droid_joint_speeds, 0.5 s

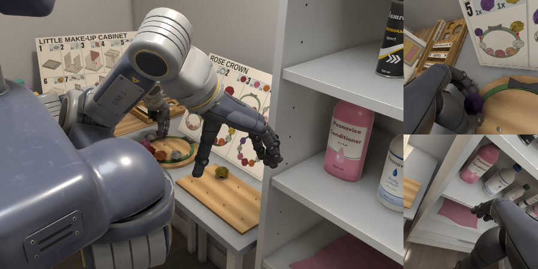R joints -62 97 23 127 -113 -111 -49, 300 -210 337, 0 0 -100, 91 -42 0, 96, tips 15 -12 123, 21 106 124, 4 106 125, -13 107 122, -28 104 102. L joints 38 71 -72 54 38 -71 52, 672 365 45, -5 -2 -100, -81 -58 5, 34, tips 15 -20 125, 24 -68 125, 6 -70 125, -10 -43 56, -22 -42 51. Torso joints 521. Base. Camera -132 -530 678, 66 59 -48, 67 -75 0

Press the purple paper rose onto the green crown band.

[0.00, 0.01, 0.00, -0.01, 0.00, 0.00, 0.00, 0.00, 0.000, 0.000, 0.000, 0.000, 0.000, 0.000, 0.000, 0.000, 0.000, 0.000, 0.000, 0.000, 0.000, 0.000, 0.000, 0.01, 0.04, -0.01, 0.02, 0.03, -0.03, 0.00, 0.36, 0.000, 0.028, 0.000, 0.000, -0.034, 0.000, 0.000, -0.033, 0.001, 0.000, 0.002, 0.009, 0.000, 0.002, 0.007, -0.002, 0.000, 0.000, 0.000]
